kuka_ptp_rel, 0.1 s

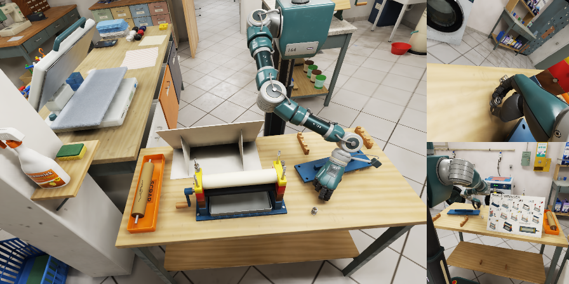R joints 63 0 -96 58 29 -84 113, 617 46 841, 5 -4 -100, 76 -65 6, 14, tips 15 32 124, 24 61 125, 6 61 125, -10 40 66, -21 39 60. Torso joints 798. Base. Camera 1078 -307 1630, -70 -8 -71, -2 99 -10

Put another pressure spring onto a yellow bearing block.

GRIP(11.9)
SET_thumb({thumb_x -0.1, thumb_y -4.4, thumb_z 0.1})
SET_index({index_x 0.1, index_y 5.3, index_z 0.2})
SET_middle({middle_x 0.0, middle_y -1.3, middle_z 0.0})
